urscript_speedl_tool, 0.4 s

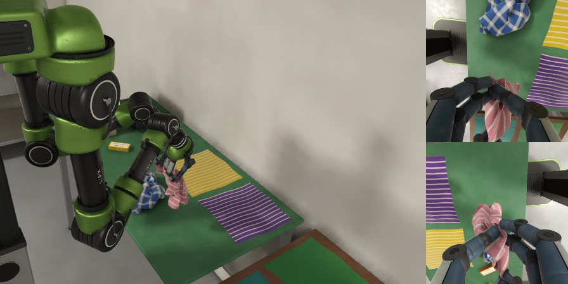R -52 789 1055, -5 100 5, -80 -1 -60, 0, tips 0 -4 145, 12 12 144, -12 7 149. L -117 789 1142, 4 100 -6, 80 0 60, 0, tips 0 0 144, 12 -14 144, -12 -9 148. Base. Camera 1071, 4 52 85, 100 -9 0

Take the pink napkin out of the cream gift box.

speedl(in_tool([0.000, -0.001, 0.000, 0.00, 0.00, 0.00]), a=5) # right
rq_move(255) # right
set_thumb([0.000, 0.000, 0.000]) # right
set_index([0.000, 0.000, 0.000]) # right
set_middle([0.000, 0.000, 0.000]) # right
speedl(in_tool([0.000, 0.001, 0.000, 0.00, 0.00, 0.00]), a=5) # left
rq_move(255) # left
set_thumb([0.000, 0.000, 0.000]) # left
set_index([0.000, 0.000, 0.000]) # left
set_middle([0.000, 0.000, 0.000]) # left
set_base([0.002, -0.080, 0.000])
